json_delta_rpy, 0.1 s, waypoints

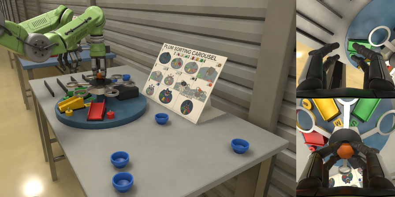R 535 -1 161, 0 0 -100, 47 88 0, 15, tips 19 -15 145, 18 16 145, -18 13 145, -18 -15 145. L 456 198 162, 0 0 -100, 51 -86 0, 31, tips 19 24 147, 18 -23 146, -18 -24 147, -18 23 147. Base. Camera 159 -1019 489, 49 78 -39, 85 -53 0

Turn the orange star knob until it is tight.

{"right": {"position": {"x": -2.4, "y": 0.0, "z": 2.0}, "rotation": {"roll": 0.0, "pitch": -0.1, "yaw": -42.9}, "grip": 0.01, "thumb": {"thumb_x": -1.1, "thumb_y": 28.0, "thumb_z": -16.2}, "index": {"index_x": 0.0, "index_y": -41.5, "index_z": -27.9}, "middle": {"middle_x": 0.0, "middle_y": -37.7, "middle_z": -24.9}, "ring": {"ring_x": 0.0, "ring_y": 40.6, "ring_z": -26.9}}, "left": {"position": {"x": -0.9, "y": -0.3, "z": 0.3}, "rotation": {"roll": 0.4, "pitch": -0.6, "yaw": 0.0}, "thumb": {"thumb_x": 0.0, "thumb_y": 0.6, "thumb_z": -0.2}, "index": {"index_x": 0.0, "index_y": -0.3, "index_z": 0.1}, "middle": {"middle_x": 0.0, "middle_y": 0.1, "middle_z": -0.3}, "ring": {"ring_x": 0.0, "ring_y": -0.4, "ring_z": -0.3}}, "base": {"forward": -0.9, "left": 0.3, "turn_left": 0.0}}
